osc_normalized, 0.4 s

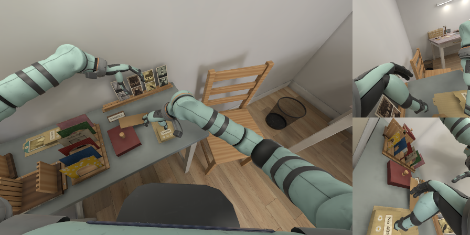R 399 100 72, 9 7 -99, 17 98 8, 68, tips 12 -1 105, 18 80 106, 4 80 105. L 515 183 185, -21 -46 -86, -74 65 -17, 67, tips 12 1 105, 18 -78 106, 4 -79 105. Base. Head 2 52. Camera 109 4 583, 55 2 -84, 4 -100 0

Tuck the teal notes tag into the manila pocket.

[0.101, 0.132, 0.018, 0.017, 0.116, -0.423, -0.69, 0.000, 0.000, 0.000, 0.000, 0.000, 0.000, 0.000, 0.000, 0.000, -0.050, 0.032, 0.068, -0.272, 0.227, 0.151, -0.66, 0.000, 0.000, 0.000, 0.000, 0.000, 0.000, 0.000, 0.000, 0.000, 0.000, 0.000, 0.000, 0.000, 0.000]
